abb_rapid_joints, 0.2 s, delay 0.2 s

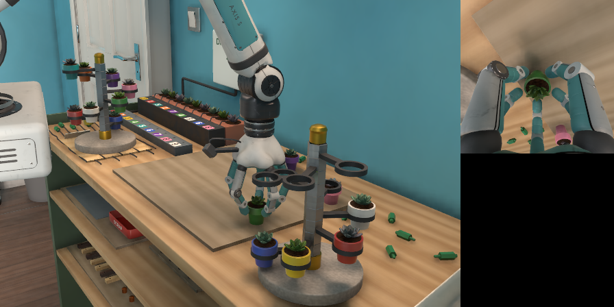R joints -7 44 108 0 29 -17, 556 65 52, -1 0 -100, 91 41 -1, 53, tips 0 -35 147, 33 -11 147, 21 28 146, -20 28 146, -33 -11 147. Torso joints 804. Camera 160 -844 504, 33 89 -33, 94 -35 0
MoveAbsJ [-7.3,43.5,107.7,0.3,29.0,-17.2], vmax, fine, tool0;
g_MoveTo 53.4;
Set_thumb [0.0,-34.9,146.7];
Set_index [33.0,-10.8,146.5];
Set_middle [20.5,27.9,146.3];
Set_ring [-20.3,28.0,146.4];
Set_little [-33.0,-10.6,147.0];
Set_torso [804.2];

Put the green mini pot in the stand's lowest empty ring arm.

MoveAbsJ [-7.2,43.8,107.8,0.4,28.6,-17.3], vmax, fine, tool0;
g_MoveTo 54.0;
Set_thumb [0.0,-35.0,146.7];
Set_index [33.1,-10.9,146.5];
Set_middle [20.7,27.9,146.2];
Set_ring [-20.6,28.8,146.4];
Set_little [-33.1,-10.7,147.0];
